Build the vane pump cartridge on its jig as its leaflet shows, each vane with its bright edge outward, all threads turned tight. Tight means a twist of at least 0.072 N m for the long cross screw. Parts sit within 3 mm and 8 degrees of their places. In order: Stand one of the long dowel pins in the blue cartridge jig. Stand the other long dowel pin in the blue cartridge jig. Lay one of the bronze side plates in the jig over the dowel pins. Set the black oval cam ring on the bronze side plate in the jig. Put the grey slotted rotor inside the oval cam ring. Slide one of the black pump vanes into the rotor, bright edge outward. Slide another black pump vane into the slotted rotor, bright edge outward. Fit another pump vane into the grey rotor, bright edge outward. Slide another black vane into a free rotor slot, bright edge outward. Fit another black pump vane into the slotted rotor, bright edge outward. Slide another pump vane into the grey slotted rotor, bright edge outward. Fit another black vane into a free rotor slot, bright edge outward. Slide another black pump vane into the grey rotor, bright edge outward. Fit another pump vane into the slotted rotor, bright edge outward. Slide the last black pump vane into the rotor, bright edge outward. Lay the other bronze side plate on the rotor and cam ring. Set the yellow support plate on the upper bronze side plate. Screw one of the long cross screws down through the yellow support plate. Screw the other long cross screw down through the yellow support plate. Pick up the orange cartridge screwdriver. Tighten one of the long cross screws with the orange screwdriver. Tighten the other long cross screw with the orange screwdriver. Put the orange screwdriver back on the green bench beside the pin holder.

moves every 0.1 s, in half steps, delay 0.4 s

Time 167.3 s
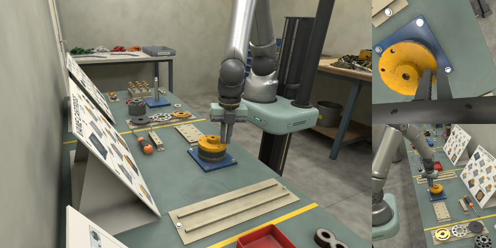C525 R532594421500600501598500478008e553465473

R496500499500606500500
R496500499499604502500
R496500499500604503500
R496500499502604501500
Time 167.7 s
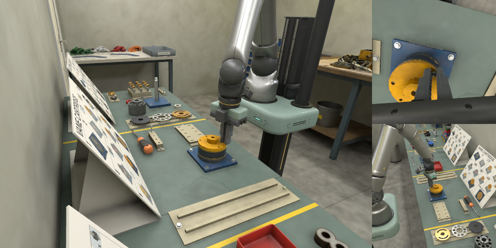C525 R533594421500600500551500414008e559464470

R496500499500604500500
R497500500500606500500
R497500500502606501500
R497500500502604501500
